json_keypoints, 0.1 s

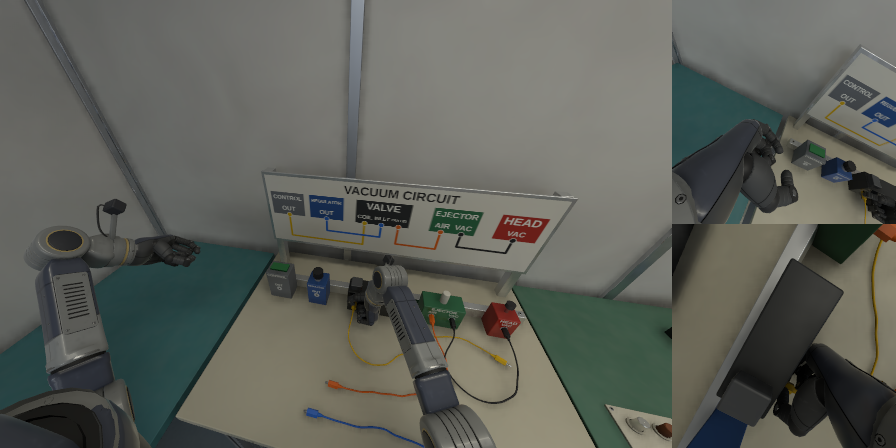R 569 64 42, 17 80 -58, 0 -59 -81, 1, tips 17 35 105, 19 57 108, 7 45 63, -10 43 56, -22 41 51. L 472 464 273, 25 -78 -57, -83 -48 28, 15, tips 17 -26 106, 17 -68 108, 6 -43 74, -10 -40 66, -21 -39 60. Base. Camera 121 21 682, 80 17 -57, 21 -98 0
{"right": {"points": [548.3, -31.1, 111.9, 569.1, 70.6, 50.8, 569.1, 58.4, 34.0], "thumb": [17.5, 35.3, 105.2], "index": [19.1, 57.4, 107.6], "middle": [6.6, 44.8, 62.6], "ring": [-10.4, 43.0, 55.7], "little": [-21.9, 41.4, 50.9]}, "left": {"points": [441.3, 557.0, 342.3, 457.1, 455.2, 278.3, 486.0, 471.8, 268.5], "thumb": [16.7, -25.9, 106.1], "index": [17.1, -68.0, 107.7], "middle": [6.5, -43.2, 74.1], "ring": [-9.8, -39.9, 66.0], "little": [-21.5, -38.7, 60.0]}, "base": [0.0, 0.0, 0.000]}

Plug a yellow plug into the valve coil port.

{"right": {"points": [547.3, -31.6, 111.9, 568.0, 69.9, 50.4, 568.0, 58.1, 34.2], "thumb": [20.8, 51.6, 95.9], "index": [22.3, 39.7, 95.7], "middle": [6.6, 44.8, 62.5], "ring": [-10.2, 42.9, 55.8], "little": [-21.1, 40.5, 51.6]}, "left": {"points": [440.8, 556.8, 342.6, 456.7, 455.1, 278.5, 485.6, 471.7, 268.7], "thumb": [15.9, -25.6, 106.3], "index": [17.0, -68.0, 107.8], "middle": [6.5, -43.6, 73.7], "ring": [-9.9, -39.9, 65.7], "little": [-21.3, -38.6, 60.1]}}
